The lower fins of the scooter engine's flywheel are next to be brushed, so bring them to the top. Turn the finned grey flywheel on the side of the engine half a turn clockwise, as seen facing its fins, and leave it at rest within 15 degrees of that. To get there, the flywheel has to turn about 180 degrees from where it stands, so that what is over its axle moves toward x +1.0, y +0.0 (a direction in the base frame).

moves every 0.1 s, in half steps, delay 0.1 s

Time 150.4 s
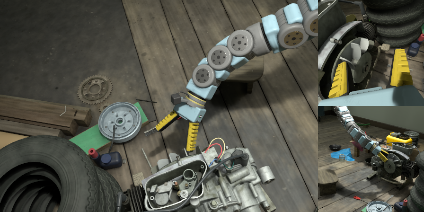C557 R478723360447556436424501564092e560660410

R449496487508506501500
R471502492506504501500
R483504495504504500500
R486504496504504500500
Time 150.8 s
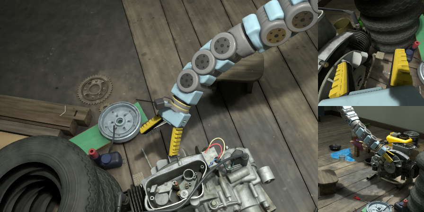C557 R469722358445558440426498567092e552655408

R493502506
R497498518
R496492535
R498490545499500502500
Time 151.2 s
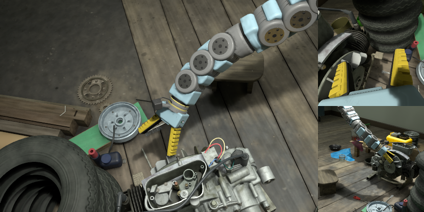C557 R468722359445559441426498567092e552656408

R516502539496496500500
R537518531494494499500
R558532527493494497500
R574542525491492496500
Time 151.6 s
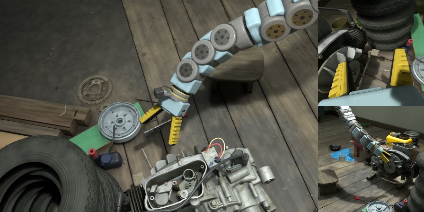C557 R471722368445557439425499566092e556658414

R567544522
R552542520
R544540514
R541542515
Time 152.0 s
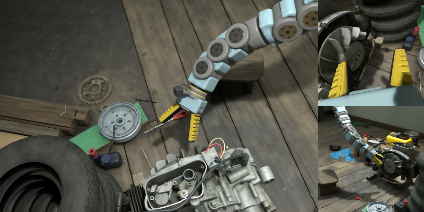C557 R486733373448556435423503563092e568666419

R543554516504504502500
R548566516508506501500
R543564512508508501500
R533554510508508501500
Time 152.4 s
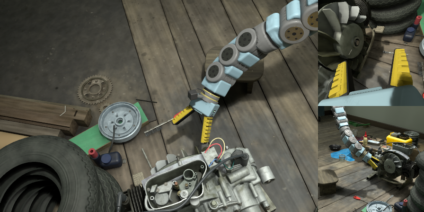C557 R496745377446557438425500566092e573670420

R517532507
R506512501
hold
hold
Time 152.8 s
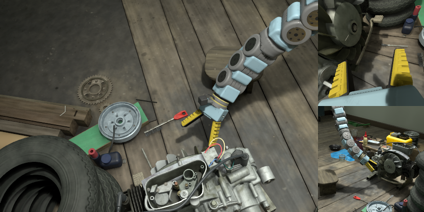C557 R500751378443558441427497568092e574670420

hold
hold
R501498483
R503498467502500501500
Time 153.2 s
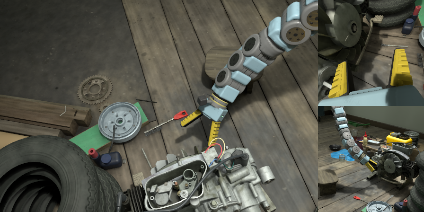C557 R499751377444558441427497568092e574670419

R504500460
R503500467
R500496480
R497490486498500499500
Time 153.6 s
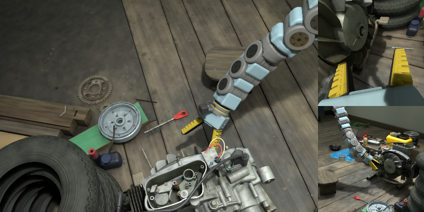C557 R500750369444559442427497568092e575670414

R495484487
R491476492498498499500
R489468491496498500500
R482462490496498500500
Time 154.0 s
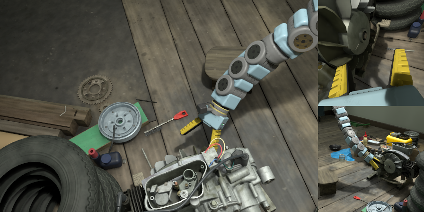C557 R499747368445559441426498567092e576670413

R481462490494498499500
R481464490494498499500
R481468490
R481468490493500497500
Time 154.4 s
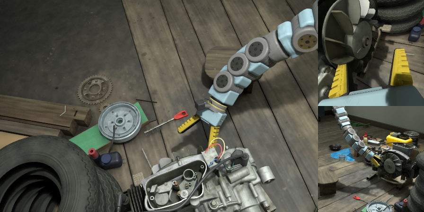C557 R498741367446558439424498565092e578670412

R479470489
R477470488493500497500
R475470487
R472472488490502498500
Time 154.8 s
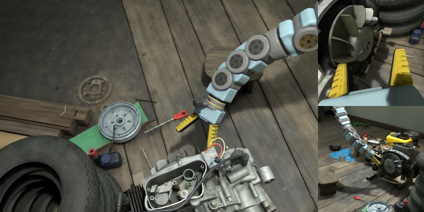C557 R497738367448558437422499563092e578669412

R472470488
R471470487
R471472487493504497500
R468472488
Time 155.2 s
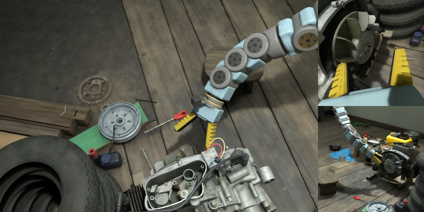C557 R496735366449557436422500562092e577669412

R466472488
R466470488493504497500
R464470487
R462472486
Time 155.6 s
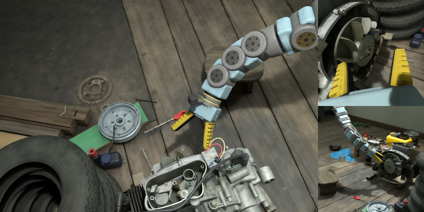C557 R494732365450557435421501562092e575668412

R462472486
R462472486
R461472485
R461474485
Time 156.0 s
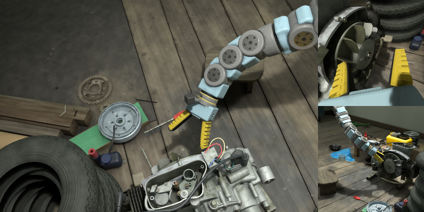C557 R492730365450557434421501561092e573666412

R459474485
R456472486
R454472485
R454472485
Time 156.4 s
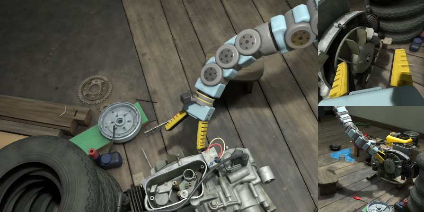C557 R489728364450557434421502561092e571665411

R454474485
R452474484
R449474482497508501500
R447476482
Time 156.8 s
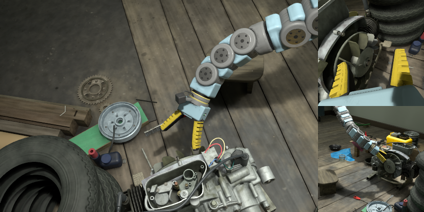C557 R485725363451556434421502561092e567663411

R447478482498508499500
R444478483498510499500
R444482483500512500500
R448486484502512501500
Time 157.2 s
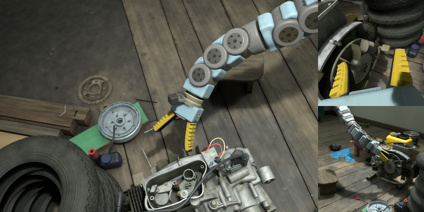C557 R480723361450556435421502562092e562661411

R455492487504512502500
R466498492504510502500
R480500496
hold
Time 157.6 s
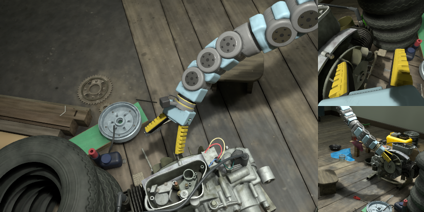C557 R473722359446557438424499565092e558658409

R494500499502504501500
hold
hold
hold
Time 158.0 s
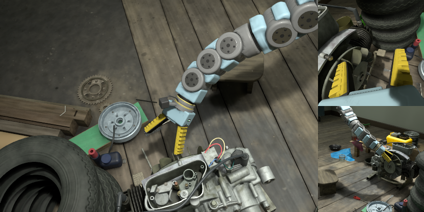C557 R473722359446558439425499566092e558658408

R492496509
R487494520
R489490537
R494488550500500500500
